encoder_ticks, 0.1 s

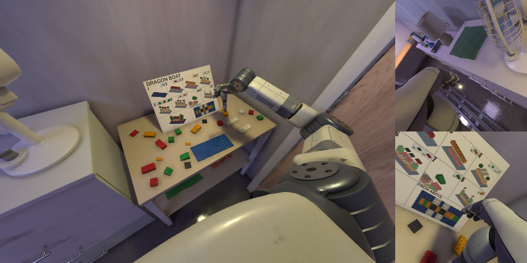R joints 35 67 -27 100 52 -66 29, 588 -444 163, 9 -3 -100, 99 -12 9, 96, tips 15 -12 123, 21 106 124, 4 106 125, -13 107 122, -28 104 102. L joints -4 143 56 115 124 -115 112, 323 242 522, -5 4 -100, -45 -89 -2, 96, tips 15 12 123, 21 -106 124, 4 -106 125, -13 -107 122, -28 -104 102. Torso joints 630. Base. Head -29 48. Camera 119 -39 600, 58 -33 -74, -49 -87 0
2445,2806,1738,3190,2639,1299,2382,96,15,-12,123,21,106,124,4,106,125,-13,107,122,-28,104,102,2003,3678,2684,3354,3454,736,3319,96,15,12,123,21,-106,124,4,-106,125,-13,-107,122,-28,-104,102,630,0,0,2048,1715,2596

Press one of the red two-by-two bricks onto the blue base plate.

2439,2810,1746,3180,2659,1258,2395,96,15,-12,123,21,106,124,4,106,125,-13,107,122,-28,104,102,2003,3678,2684,3354,3454,736,3319,96,15,12,123,21,-106,124,4,-106,125,-13,-107,122,-28,-104,102,631,0,0,2048,1716,2596
